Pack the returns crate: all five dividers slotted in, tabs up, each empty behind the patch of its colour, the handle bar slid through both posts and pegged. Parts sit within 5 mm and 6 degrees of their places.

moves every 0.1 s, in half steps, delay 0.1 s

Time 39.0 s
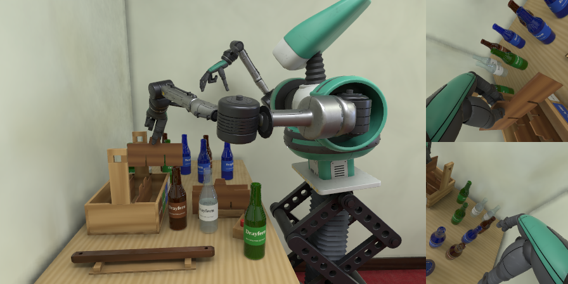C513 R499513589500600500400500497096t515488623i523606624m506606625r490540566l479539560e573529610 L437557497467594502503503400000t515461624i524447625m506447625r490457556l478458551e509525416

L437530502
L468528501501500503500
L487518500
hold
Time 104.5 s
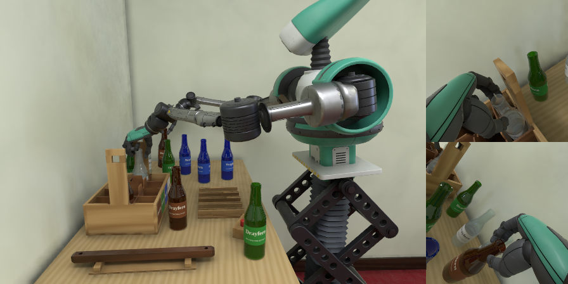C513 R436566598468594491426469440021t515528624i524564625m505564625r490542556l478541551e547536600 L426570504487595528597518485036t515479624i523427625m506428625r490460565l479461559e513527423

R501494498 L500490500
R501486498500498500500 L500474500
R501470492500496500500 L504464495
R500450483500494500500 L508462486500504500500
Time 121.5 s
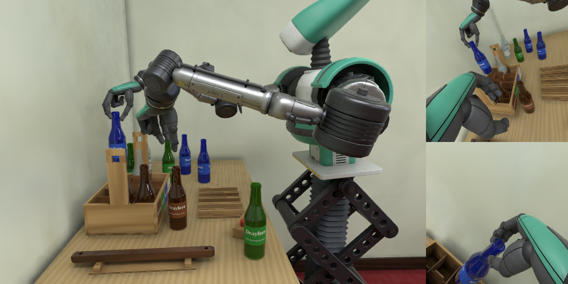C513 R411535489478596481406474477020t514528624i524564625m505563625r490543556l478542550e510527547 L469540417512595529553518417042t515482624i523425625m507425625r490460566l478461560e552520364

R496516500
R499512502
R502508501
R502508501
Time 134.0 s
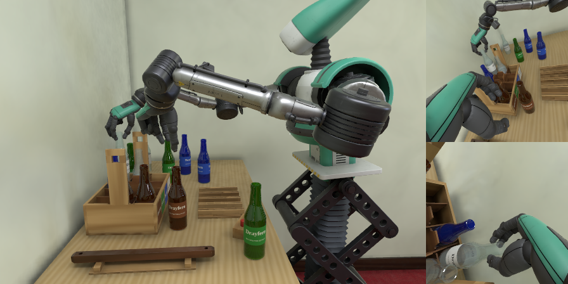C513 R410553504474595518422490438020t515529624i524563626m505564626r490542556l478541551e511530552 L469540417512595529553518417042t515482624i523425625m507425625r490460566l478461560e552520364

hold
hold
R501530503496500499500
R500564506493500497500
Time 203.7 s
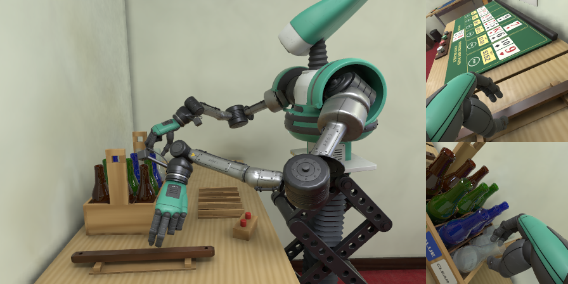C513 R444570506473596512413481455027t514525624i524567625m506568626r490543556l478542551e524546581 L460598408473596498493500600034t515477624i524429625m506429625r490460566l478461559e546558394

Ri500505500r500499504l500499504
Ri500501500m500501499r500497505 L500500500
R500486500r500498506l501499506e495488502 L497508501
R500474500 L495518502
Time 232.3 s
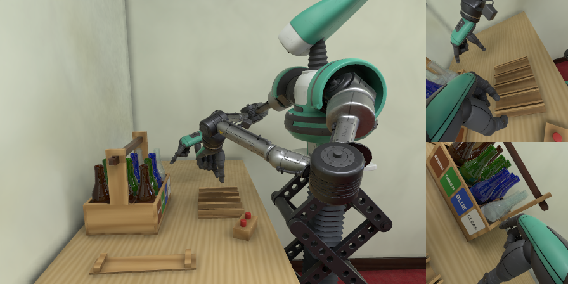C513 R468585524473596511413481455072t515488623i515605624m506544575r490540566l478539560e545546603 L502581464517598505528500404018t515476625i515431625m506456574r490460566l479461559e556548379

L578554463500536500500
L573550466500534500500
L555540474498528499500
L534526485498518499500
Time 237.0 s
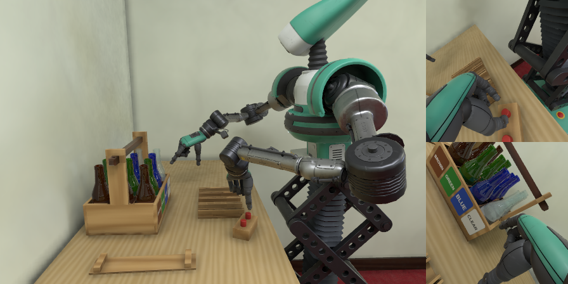C513 R468585524473596512413481455072t515488623i515605624m506544575r490540566l478539560e545546603 L523598453517599498492500400018t515476625i515431625m506456574r490460566l479461559e570545373

L496542499t500495499i500501500
L498538499t500493499i500507500
L500524500t500494500i501511501
L502512501i500509500
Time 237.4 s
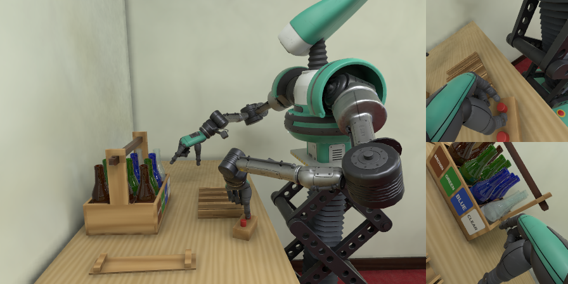C513 R468585524473596512413481455072t515488623i515605624m506544575r490540566l478539560e545546603 L522605453517598498492500400011t515471624i515434625m506456574r490460566l479461559e570547374

Lt500497500
Lt500500499
Lt500495498i501507498m500500499r500500499
L498496499t501490497i502511496m500500497r500500497l500500498
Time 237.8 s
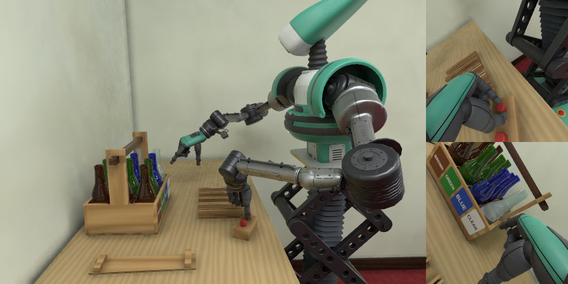C513 R468585524473596512413481455072t515488623i515605624m506544575r490540566l478539560e545546603 L523606453517599498492500400007t515470624i516440626m506456574r490460566l479461559e570548374

L500492500t501487497i502514496
L500480500m500500497r500500497l501500497
L500466500i502512496m500500497r500500497
L494454498500496500500m500500497r500500497l501499497
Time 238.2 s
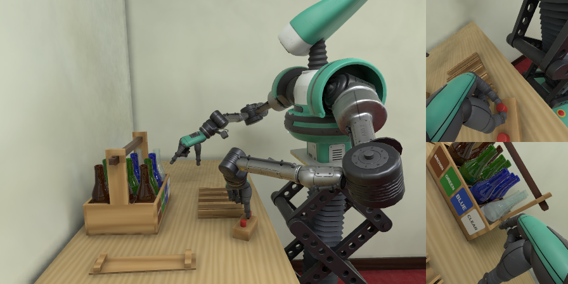C513 R468585524473596512413481455072t515488623i515605624m506544575r490540566l478539560e545546603 L522602453517599498492500400005t515469624i516442626m506456570r490460562l479461556e570546373

L487448495500490500500t501487496m500500497r500500497
L467444492500478500500
L447442488500468500500m500500497r500499497l500500498e488476493
L434438483498464499500
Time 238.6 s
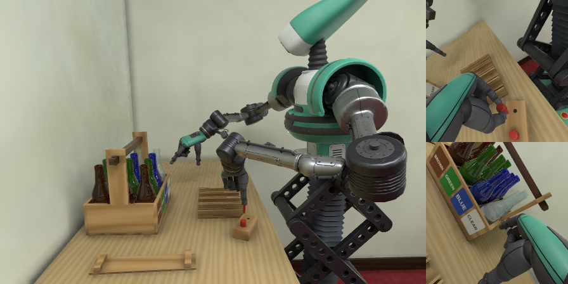C513 R468585524473596512413481455072t515488623i515605624m506544575r490540566l478539560e545546603 L517592452517599500504500400005t515469624i516442626m506456568r490460560l479460554e569543372

L428438481501462498500m500500497r500499498l500500498
L427438483500462500500
L427440483500462500500m500499497r499499499l500499499
L427440483500462500500
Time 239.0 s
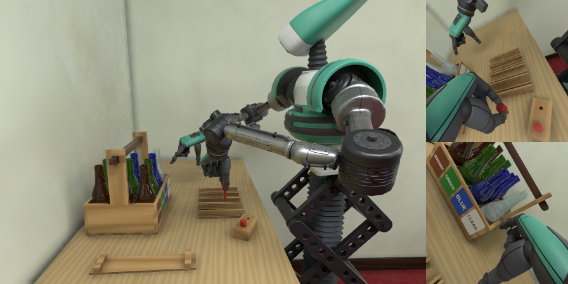C513 R468585524473596512413481455072t515488623i515605624m506544575r490540566l478539560e545546603 L500577447517598506535499406005t515469624i516442626m506456564r490459557l479460552e564539372

L427440485500462500500
L426440487499462502500r500499499l500499499
L425440489499462502500
L425442489500462500500
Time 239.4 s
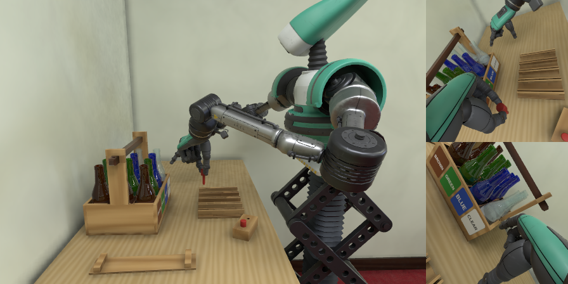C513 R468585524473596512413481455072t515488623i515605624m506544575r490540566l478539560e545546603 L484564445514598510560499420006t515469624i516442626m506455563r490458556l478458551e557539375

L424442491500462500500
L424444491499462502500
L426444493499462502500
L423448494500462500500
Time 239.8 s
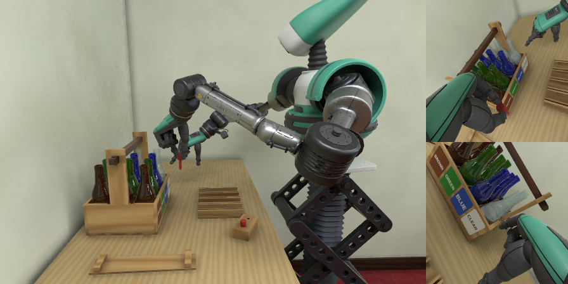C513 R468585524473596512413481455072t515488623i515605624m506544575r490540566l478539560e545546603 L467552443511598514580499440006t515469624i516442626m506455563r490458556l478458551e546537380

L421452494499462502500
L421458494497462501500
L419464493497462501500
L415472493499462502500
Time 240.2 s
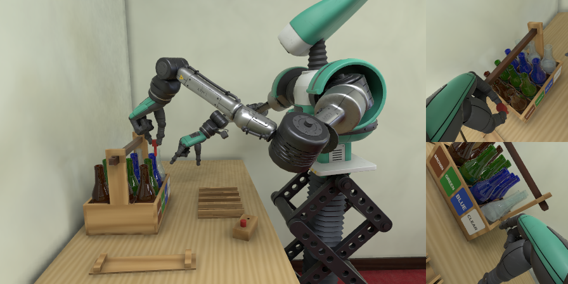C513 R468585524473596512413481455072t515488623i515605624m506544575r490540566l478539560e545546603 L452543441508598516592499462006t515469624i516442626m506455563r490458556l478458551e538534386

L414482495499462502500
L414492495499462502500e457472546
L420498496499464502500
L440504494499472502500
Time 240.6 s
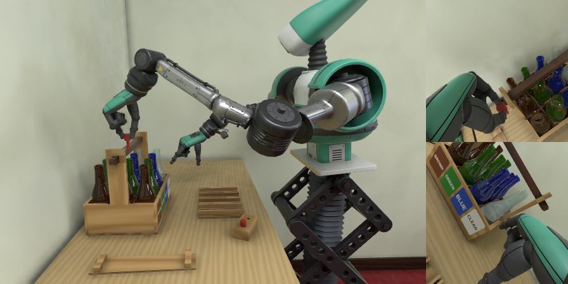C513 R468585524473596512413481455072t515488623i515605624m506544575r490540566l478539560e545546603 L431539440502598518600499492006t515469624i516442626m506455563r490458556l478458551e525527398

L463510497499482502500
L482508497499492502500
hold
hold
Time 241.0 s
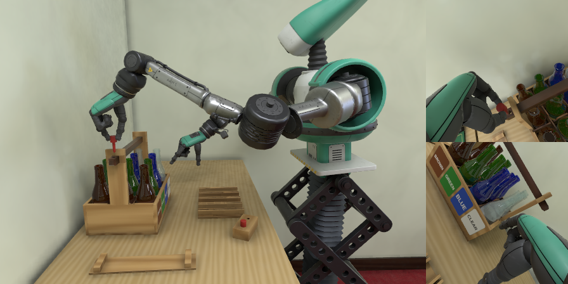C513 R468585524473596512413481455072t515488623i515605624m506544575r490540566l478539560e545546603 L426541439501598518600499501006t515469624i516442626m506455563r490458556l478458551e523526402

hold
hold
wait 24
R509500488499498497500t500506501i499494501 L497502501502498501500
R517500472496496494500t500511502i499487502 L495504502506498500500
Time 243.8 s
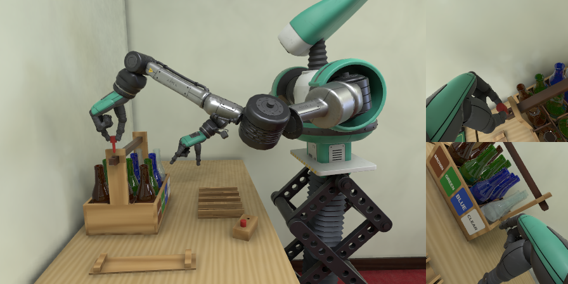C513 R469585524473596511413481455071t515488623i515605624m506544575r490540566l478539560e545546603 L426541439500598517600500501006t515469624i516442626m506455563r490458556l478458551e523526402

R531500447493494491500t500515501i500483501 L496506500506500500500
R542502428491494490500t500512500i500486500 L498508499
R549504416492492488500t500510500i500488500 L500508500
R552504413492492486500t500510500i500488500 L500508500
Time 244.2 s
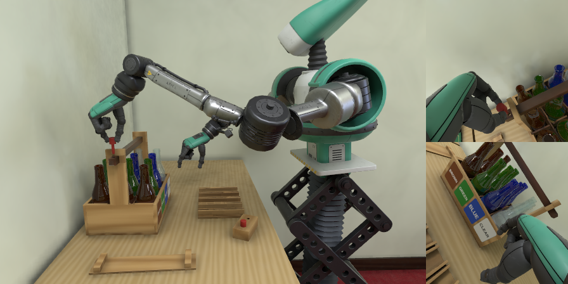C513 R476586511479598505414484452045t515505625i515586625m506544575r490540566l478539560e541551597 L425543440500598521600500501006t515469624i516442626m506455563r490458556l478458551e523527402

R552504413490492486500t500512500i500487500e471524453 L500510500
R552506413489490485500t500510500i500489500 L500512500
R551506415487488482500t500509500i500495500 L500514500
R553510415488488481500t500505500i500499500 L500518500
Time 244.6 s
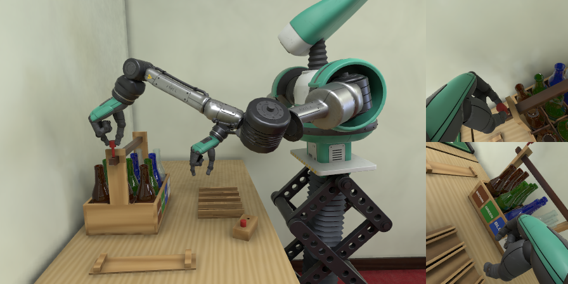C513 R488587492490599497416490447026t515517625i515572625m506544574r490540566l478539560e536557586 L425545440500598521600500501006t515469624i516442626m506455563r490458556l478458551e524528401

R552510413489490483500t501504499i501493499m500500499r500500499l501500499 L502520501497500501500
R552514413492494486500t500501500i500498500m501500500r500500499l501500500 L502524501496500500500
R552514413495494490500t500502500i500498500 L500524500496500500500
R554516414495494492500t501511498i501491498m500500499r500500499l500500499e488524429 L500520500
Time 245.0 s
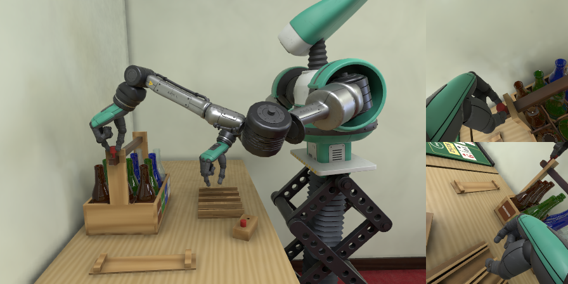C513 R498589475501600491418496443019t515522624i516568625m506544574r490540566l479539559e534562576 L425549440500598519600500501006t515469624i516442626m506455563r490458556l478458551e524530401

R553516411496496494500t500502500i499500500m499500500r500500501l499500500e491520428 L500512500
R552516413496498494500t500505499i500496499r500501500l500501500
R551514415496498494500t499496501i499505501m500500501r500500501l500500501
R549516422496496494500 L502500501
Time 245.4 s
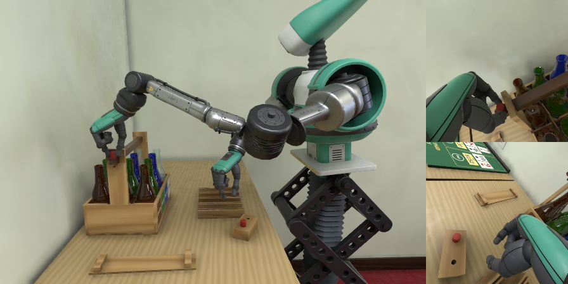C513 R511593454508599488420499440012t516527624i516565624m506544574r490541566l479539559e532568555 L425552440500598518600500501005t515469624i516442625m506455563r490458556l478458551e525531401

R537510441
R523506462t500499500
R511504483498500499500
hold
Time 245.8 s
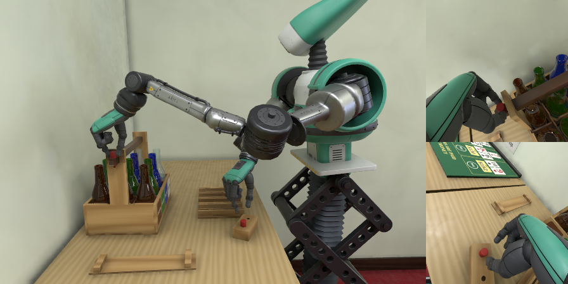C513 R519595442510599487421500439017t515524624i515569625m506544574r490540566l478539560e534570547 L425552440500598518600500501005t515469624i516442625m506455563r490458556l478458551e525531401

hold
hold
hold
hold
R501508498 L500498500t501494498i501506498
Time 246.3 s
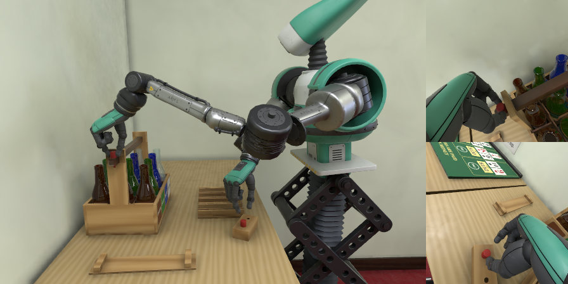C513 R519596442511598486421500439017t515524624i515569625m506544574r490540566l478539560e534570547 L425552440500598518600500501005t515468624i516442625m506455563r490458556l478458551e525531401

R501520498 Lt499500500i500501500
R501534498 Lt500501500i500499500
R500542500t500503500i500498500 Lt500501500i500498500
R501538498500498500500t500508500i500492500 Lt501502500i500498500
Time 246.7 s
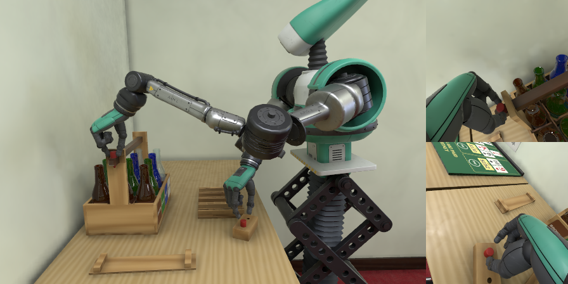C513 R519601442511598486421500439016t515524624i515569625m506544574r490540566l478539560e535571548 L425552440500598518600500501008t515470624i516440626m506455563r490458556l478458551e525531401

R500528500t500502500i500498500e500500504 L500496500t500503500i499497500
Rt500506499i500494499m500500499r500500499l501500499 L500486500t500506500i499493500m500501504r500500503l500501503
R500504500t500503500i500497500m500500501r500500499l501500500 L501476498t500503500r500501504
Ri500496500m500500501r500500499 L503468493m500501508r500503504l501502506
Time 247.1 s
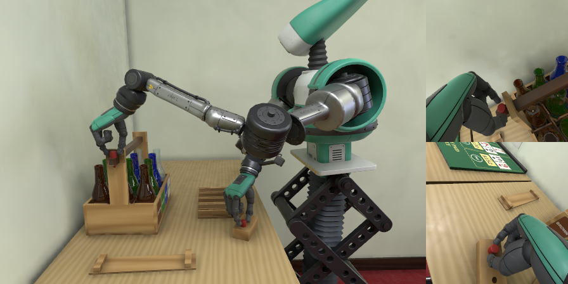C513 R519606442511598486421500438006t515531624i515562625m506543574r490540566l479539559e536571549 L425549439500598518600500501016t515475624i515434626m507456566r490458559l478459553e524530401

Rt500498500i500501500r500500501 L502466484m500500505r500501505
R500496500t500503499i500496499m500500499r500500499l500500499 L502476460t500505500i500493499m500499504r500501504l500500503
R500492500t501508497i502492497m500500497r500500497l500500498 L502488443t500506500m500500502r500499503l500500502
R500480500t501513496i502488496l500500497 L501498447i500495500m500500502r500500502l500500502
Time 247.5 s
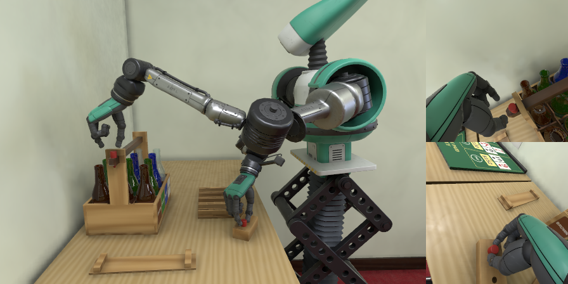C513 R519606442511598486421500438006t515531624i515561625m506544574r490540565l479539559e536571549 L425545434499598518600500501020t515477624i515429625m507456571r490460563l478460557e525528400

R500468500t501512497m500500497r500500497 L501502464m500500502r500500502
R499458504t501511497m500500497r500500497l501501497 L501500485m500500502
R492452510500502500500m500500497r500500497 Lr500500501
R475450527500506500500m500500497r500500497l501501498
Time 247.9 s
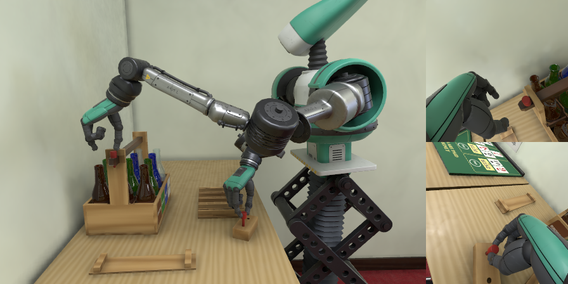C513 R518597443510598486421500439004t515533624i516560625m506544570r490540561l479540555e534570548 L426545427500598518600500501025t515481624i515425626m507456574r490460566l478460559e526528397

R458448544501510498500m500500497r500501497l500500498 L500500500
R445446556501512498500
R438446562500514500500m500500497r500501498l500500498
R437446566500514500500e480474542
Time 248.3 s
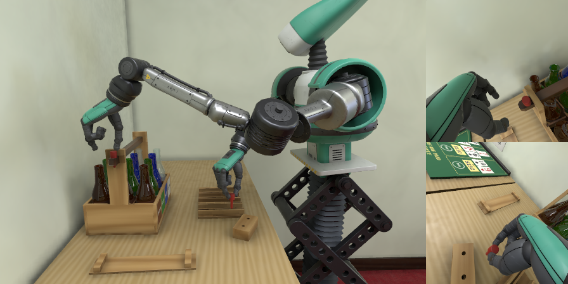C513 R507586454510598485416500446004t515533624i516560625m507544567r490541558l479540553e530566555 L425545427500598518600500501025t515481624i515425626m507456574r490460566l478460559e526528397

R437444564500514500500m500500497r499501498l500501499
R436442561500514500500
R435440559502514501500
R435440559502514501500m500501498r500502499l500501499
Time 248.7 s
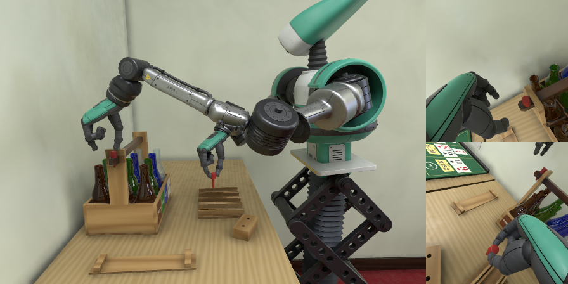C513 R492573467508598484411500455004t515533624i516560625m507544564r490542556l478541552e527560563 L426545427500598518600500501025t515481624i515425626m507456574r490460566l478460559e526528397

R433440558500512500500
R434440556500512500500
R435438554500512500500
R435438554500514500500
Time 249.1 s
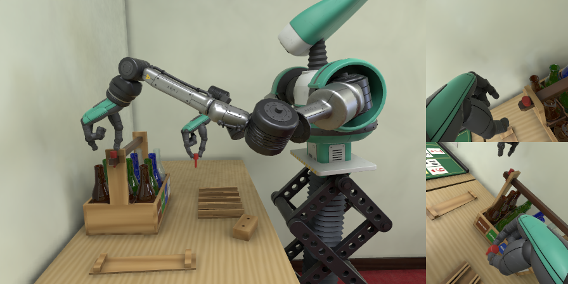C513 R478560479507598483407500463005t515533624i516560625m507545562r490543556l478542551e523554567 L426545427500598518600500501025t515481624i515425626m507456574r490460566l478460559e526528397

R432438556502514501500
R432442556502512501500
R432444556500512500500e482458513
R429448559500514500500
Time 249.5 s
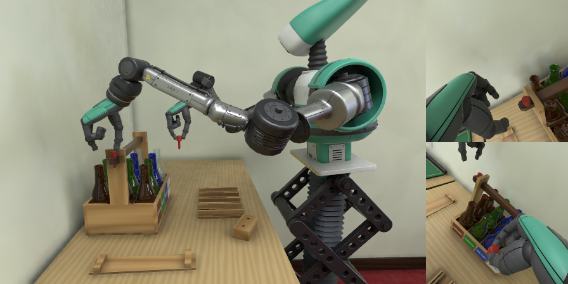C513 R463548491505598483404500472005t515533624i516560625m507545562r490543556l478542551e519546569 L426545427500598518600500501025t515481624i515425626m507456574r490460566l478460559e526528397

R426452560500516500500
R425462562500516500500
R423468563499516502500
R420476564501516503500
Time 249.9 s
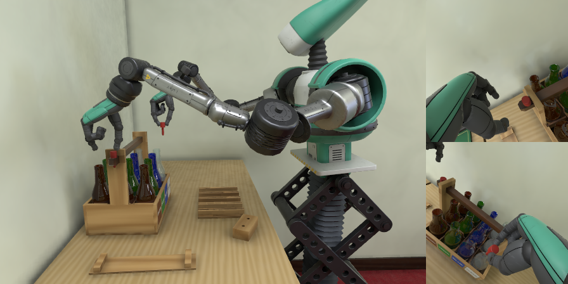C513 R446539504504598482401501484005t515533624i516560625m507545562r490543556l478542551e516538570 L426545427500598518600500501025t515481624i515425626m507456574r490460566l478460559e526528397

R420486564502518501500
R421498562500518500500
R428508556499516502500
R451520539501510503500
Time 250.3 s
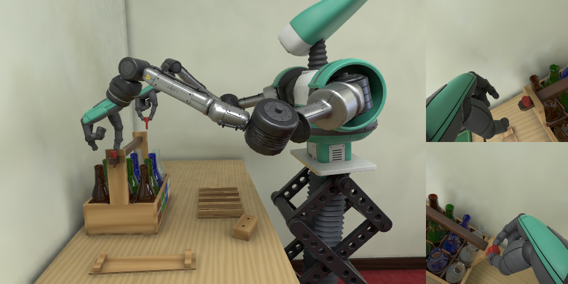C513 R429538518502598482400501496005t515533624i516560625m507545562r490543556l478542551e514532569 L425545427500598518600500501025t515481624i515425626m507456574r490460566l478460559e526528397

R475524521501506503500
R491518507
hold
hold
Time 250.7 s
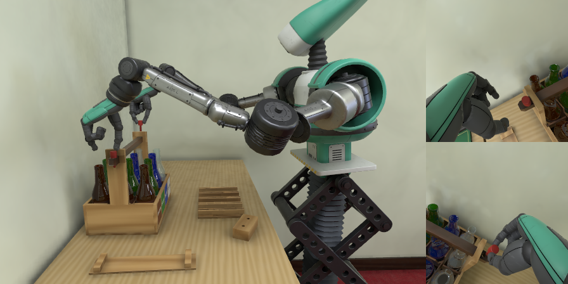C513 R426542520500598483400500498005t515533624i516560625m507545562r490543556l478542551e514533569 L426545427500598518600500501025t515481624i515425626m507456574r490460566l478460559e526528397

hold
R501502498498500499500
R501504498494500498500
R501504498
R501506498
